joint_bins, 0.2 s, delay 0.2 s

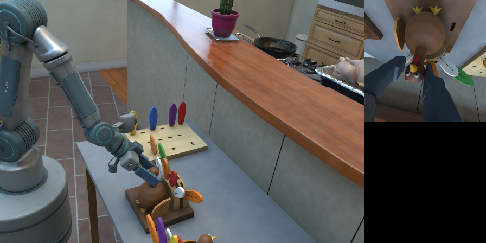R joints 73 8 145 128 24 -146, 239 -417 163, 49 -52 -70, 75 66 4, 45. Torso joints 49. Base. Camera -542 -868 912, 78 36 -52, 47 -88 9

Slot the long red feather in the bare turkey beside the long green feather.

127 121 127 115 123 143 154 128 128 128 128
